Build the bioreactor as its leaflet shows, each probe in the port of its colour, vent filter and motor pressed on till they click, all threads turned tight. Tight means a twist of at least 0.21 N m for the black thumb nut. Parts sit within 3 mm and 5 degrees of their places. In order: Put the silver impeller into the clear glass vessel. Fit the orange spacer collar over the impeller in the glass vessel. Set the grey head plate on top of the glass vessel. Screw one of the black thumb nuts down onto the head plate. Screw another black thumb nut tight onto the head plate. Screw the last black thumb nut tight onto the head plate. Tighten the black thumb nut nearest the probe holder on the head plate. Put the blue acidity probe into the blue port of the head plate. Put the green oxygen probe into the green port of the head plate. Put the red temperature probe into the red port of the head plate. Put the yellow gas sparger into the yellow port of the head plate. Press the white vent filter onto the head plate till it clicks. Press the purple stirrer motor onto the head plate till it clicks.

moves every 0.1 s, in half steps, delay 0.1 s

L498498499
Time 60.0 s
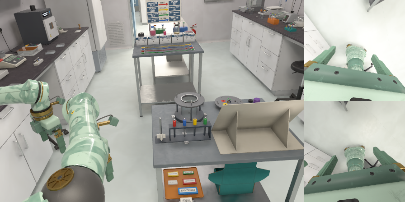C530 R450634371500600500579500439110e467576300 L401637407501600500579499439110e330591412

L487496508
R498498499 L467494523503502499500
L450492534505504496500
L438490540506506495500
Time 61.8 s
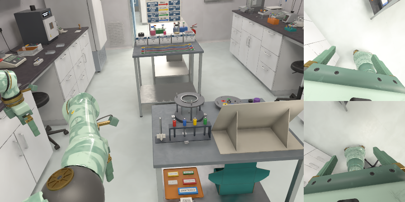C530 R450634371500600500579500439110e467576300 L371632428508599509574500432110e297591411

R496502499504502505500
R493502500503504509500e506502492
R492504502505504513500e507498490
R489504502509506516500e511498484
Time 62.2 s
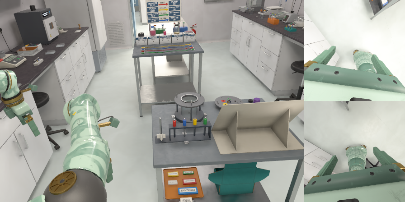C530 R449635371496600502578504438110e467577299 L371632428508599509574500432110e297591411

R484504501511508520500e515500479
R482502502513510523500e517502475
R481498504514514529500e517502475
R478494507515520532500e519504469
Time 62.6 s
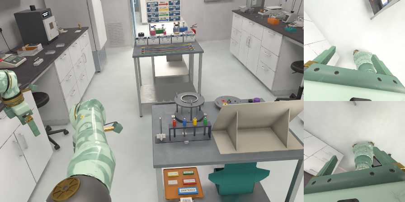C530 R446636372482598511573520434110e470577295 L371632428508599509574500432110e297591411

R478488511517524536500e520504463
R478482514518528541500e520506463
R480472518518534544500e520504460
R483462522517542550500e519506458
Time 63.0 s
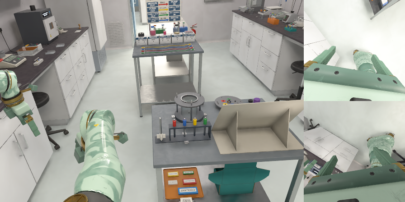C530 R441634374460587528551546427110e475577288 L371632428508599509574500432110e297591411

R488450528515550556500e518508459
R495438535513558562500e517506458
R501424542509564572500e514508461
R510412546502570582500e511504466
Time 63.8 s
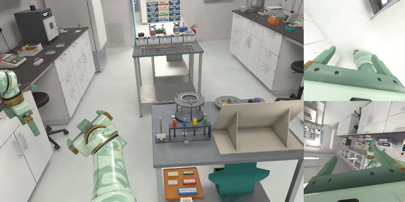C530 R443604391452527583424534445110e480579275 L371632428508599509574500432110e297591411

R538432526486554609500
R540446520485550611500
R543462512485548611500e501506498
R547480503485548611500e500500500
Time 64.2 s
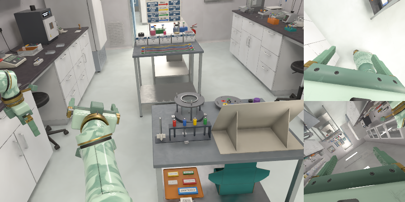C530 R451589397478508597412455483110e480579274 L371632428508599509574500432110e297591411

R552494495485548611500e500502500
R559510485486550609500e503506492
R565530472485554606500e503510492
R573546458484560605500e503508488
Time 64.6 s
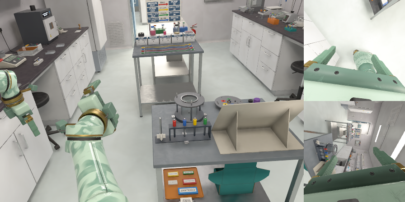C530 R463588396507513599477404514110e481580273 L371632428508599509574500432110e297591411

R577560441482566601500e506508477
R578574422480570596500e506512473
R575580408480570586500e508514464
R568582397477568576500e507518461
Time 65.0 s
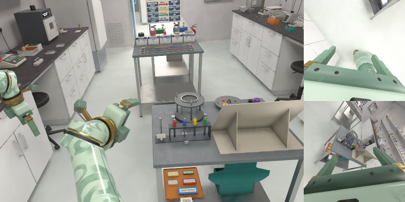C530 R480601383533542585559421516110e482582268 L371632428508599509574500432110e297591411

R557578389475566568500e505518460
R545572385475564561500e504512459
R532562386475560554500e502510458
R521554391476554549500e501512460
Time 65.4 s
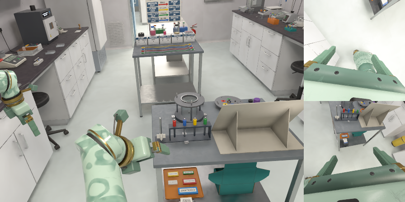C530 R492618360538574556592464486110e483586258 L371632428508599509574500432110e297591411

R511544399478548543500e500510461
R504536406478542536500e499508466
R500526415479536531500e499506470
R498520426482532526500e498506472
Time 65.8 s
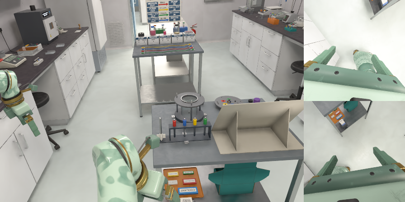C530 R495628337526592530589490455110e483588249 L371632428508599509574500432110e297591411

R496514434484526523500e497504479
R494510445485522519500e497502479
R496506456488518514500e498502482
R497504466490512510500e499502484
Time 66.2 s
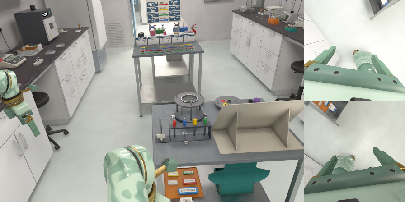C530 R494632322513598514579499438110e483590243 L371632428508599509574500432110e297591411

R497502476494508508500e498502492
R497500486497506505500
hold
hold
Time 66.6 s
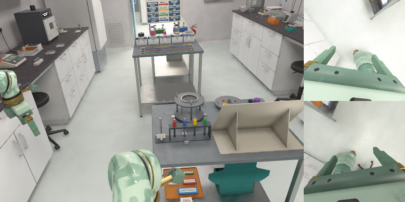C530 R493632317508599509574500433110e482590241 L371632428508599509574500432110e297591411

hold
hold
B501501500
B502502500
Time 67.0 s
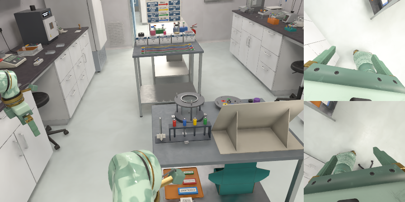C530 R493632317508599509574500432110e482590241 L371632428508599509574500432110e297591411

B502502499
B503503499
B504504499
B505505499
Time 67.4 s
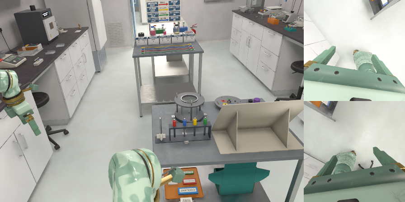C530 R493632318508599509574500432110e482590242 L371632429508599509574500432110e297591412

B506506499
B507507499
B508508498
B509509498
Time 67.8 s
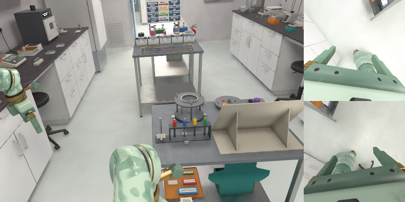C530 R493632321508599509573500432110e482590245 L372632433508599509573500432110e298591416

B510510498
B510510498
B511511497
B512512497
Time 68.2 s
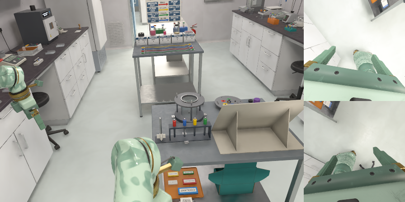C530 R493632326508599509573500432110e481590251 L372632439508599509573500432110e298591423

B513513497
B514514497
B515515497
B515515497
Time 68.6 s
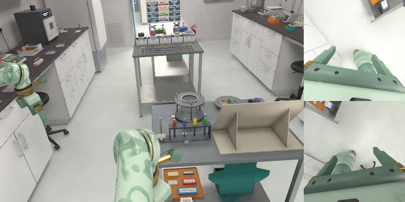C530 R493632333508599509572500431110e481590257 L374632447508599509572500431110e299591431

B516516497
B517517496
B517517496
B518518496
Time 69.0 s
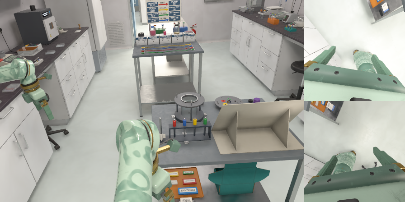C530 R493632342508599509572500430110e480590266 L375632457508599509572500430110e300591442

B519519496
B520520496
B520521496
B521521495
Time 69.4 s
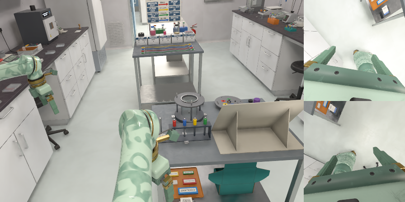C530 R493632352508599509571500429110e479590277 L376632468508599509571500429110e302591454

B522521495
B522522495
B523523495
B524523495
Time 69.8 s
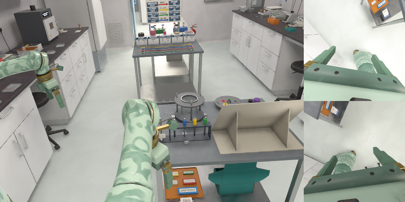C530 R494632363508599508570500428110e479590288 L379632481508599509570500428110e304591469

B524524495
B524525495
B525525495
B526525494
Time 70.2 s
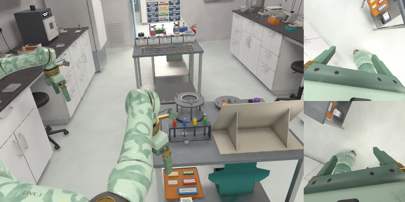C530 R494632376508599508568500427110e478590301 L381632496508599508568500427110e306591485

B526526494
B526527494
B527527494
B527527494
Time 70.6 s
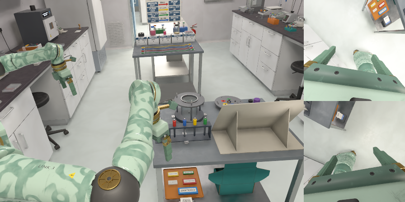C530 R495632390509599508567500426110e478590315 L384632512509599508567500426110e309591502

B528527494
B528528494
B528528494
B529528494
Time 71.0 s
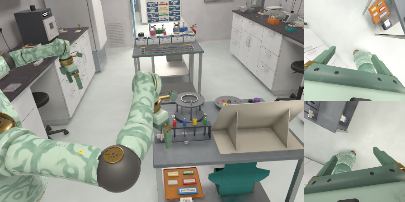C530 R497632405509599508566500425110e477590330 L388632529509599508566500425110e312591520

B529529494
B529530494
B529529494
B530529494
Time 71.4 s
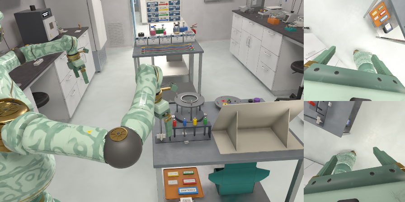C530 R498632420509599508564500423110e478590346 L392632546509599508564500423110e316591539

B530530493
B530530493
B530530494
B530530494
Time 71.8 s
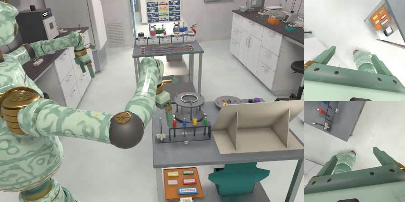C530 R500632436509599508563500422110e478590362 L396632564509599508563500422110e321591558

B530530493
B530530493
B530530494
B530530494
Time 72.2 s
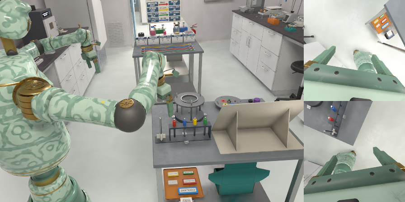C530 R502632452509599507561500421110e479590379 L401632582509599508561500421110e325591578

B530529493
B530529493
B530530494
B530530494
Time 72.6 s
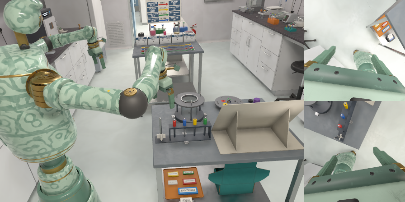C530 R505632467509599507560500420110e480590395 L407632600509599507560500420110e331591597

B530530493
B529529493
B529529494
B529529494
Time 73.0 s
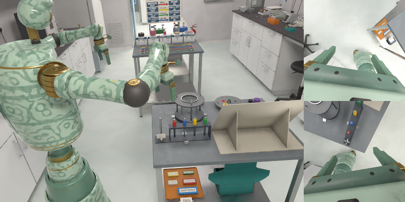C530 R508632483510599507558500418110e482590411 L412632618510599507558500418110e336591616

B529528494
B529528494
B528528494
B527528494
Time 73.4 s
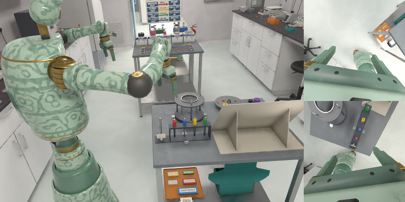C530 R511632498510599507556500417110e483590427 L418632634510599507556500417110e342591635

B527527494
B527527494
B527527494
B526526494
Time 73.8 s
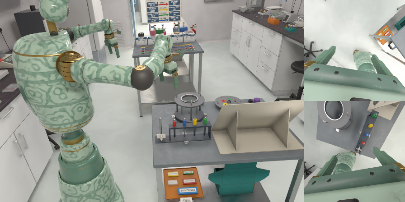C530 R514632513510599507555500416110e485590442 L424632650510599507555500416110e348591652

B526525494
B525525495
B525525495
B524524495
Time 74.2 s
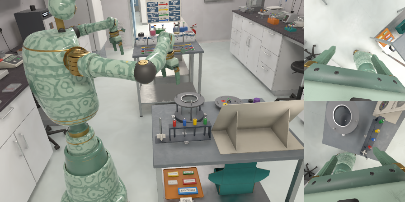C530 R518632526510599507553500415110e487590456 L429632665510599507553500415110e353591668

B523523495
B523523495
B523523495
B522522495
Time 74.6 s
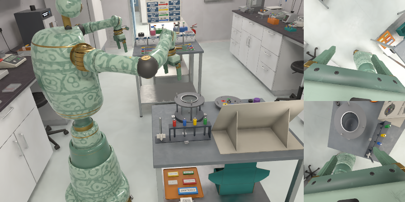C530 R521632538510599506552500415110e489590468 L435632679510599507552500415110e359591683

B521521495
B520520496
B520519496
B519519496
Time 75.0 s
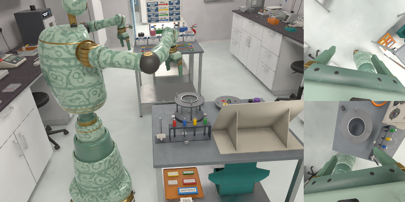C530 R524632549510599506551500414110e491590480 L440632691510599506551500414110e364591696

B518519496
B518518496
B517517496
B516516496
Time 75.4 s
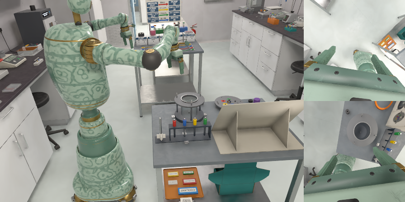C530 R527632559510599506550500413110e493590490 L444632702510599506550500413110e369591708

B515515497
B515514497
B514514497
B513513497
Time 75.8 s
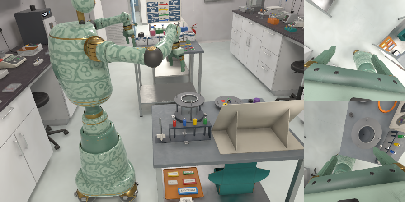C530 R529632567510599506549500413110e495590498 L448632710510599506549500413110e373591717

B512512497
B511512498
B510511498
B510509498
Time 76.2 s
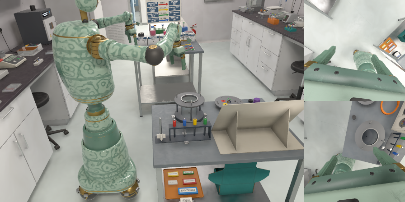C530 R531632573510599506548500412110e497590505 L452632717510599506548500412110e376591725

B509509498
B508508498
B507507498
B506506499
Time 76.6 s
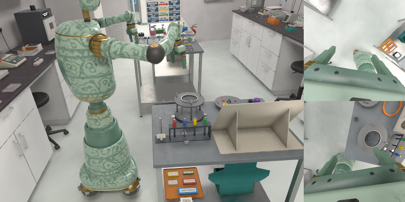C530 R533632577510599506547500412110e498590509 L454632722510599506547500412110e379591731

B505505499
B505504499
B504504499
B502503500
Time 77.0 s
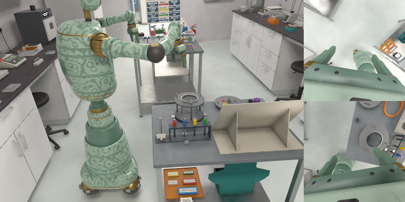C530 R534632580510599506547500412110e498590512 L456632725510599506547500412110e380591734

B501502500
hold
B501501499
B502502496
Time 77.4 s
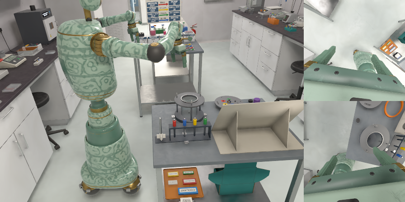C530 R534632581510599506547500412110e498590513 L456632727510599506547500412110e380591735

B503504493
B505506490
B506508486
B508510482
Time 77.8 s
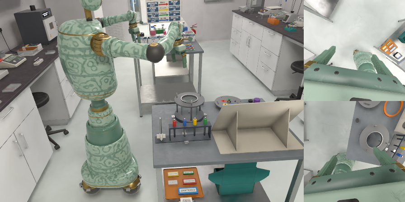C530 R534632580511599506545500411110e497590513 L459632727511599506545500411110e383591737

B509512480
B511513477
B512515473
B513517470
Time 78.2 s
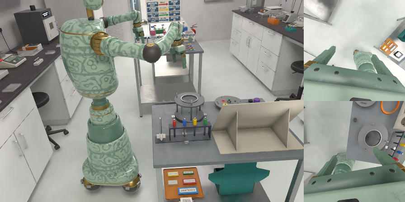C530 R534632578511599505540500408110e493590513 L468632729511599505540500408110e393591744

B515519468
B517520465
B518522462
B519523459
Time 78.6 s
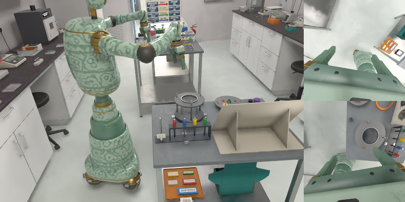C530 R533632574511599504530500405110e486590514 L483632731511599504530500405110e410591753

B520524456
B521526454
B522528452
B524529450
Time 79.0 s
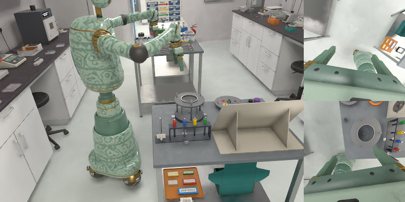C530 R532632569512599502517500402110e477590515 L503632731512599502517500401110e434591763

B525530447
B526530445
B527531444
B527533442
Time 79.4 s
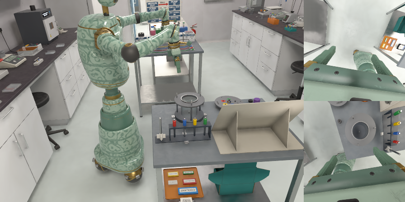C530 R529632563512599500501500400110e466590519 L527632728512599500501500400110e464591770

B528534440
B529534439
B529534438
B530535437
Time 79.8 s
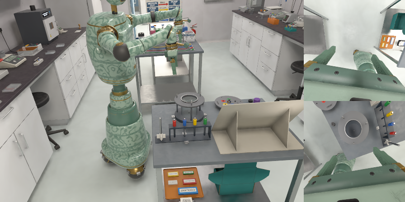C530 R525632557512599498483500402110e455590525 L553632720512599498483500402110e499591772

B531536436
B531536435
B531537435
B531537435
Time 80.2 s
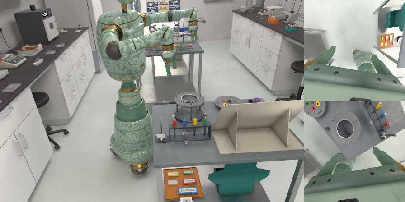C530 R520632551511599496463500407110e445590534 L580632705511599496463500407110e537591768

B531536434
B531536434
B532537434
B531537435
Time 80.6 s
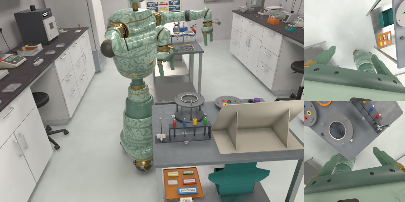C530 R513632547510599494445500416110e436590545 L603632685510599494445500416110e574591755

B531536435
B531536436
B530536436
B529535437
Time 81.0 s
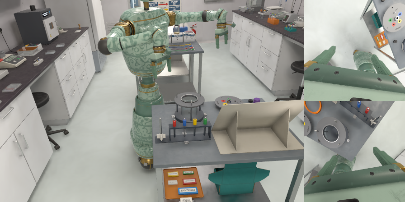C530 R505632544509599492430500429110e430590557 L621632661509599492429500429110e607591735

B529534439
B529534440
B528533441
B527532443
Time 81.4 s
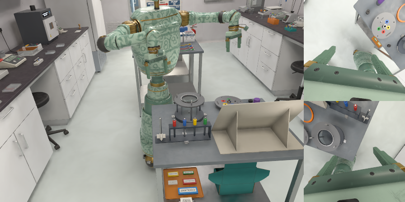C530 R498632542507599490417500444110e427590570 L634632635507599490417500444110e635591711

B526531445
B525530447
B524529449
B523528451
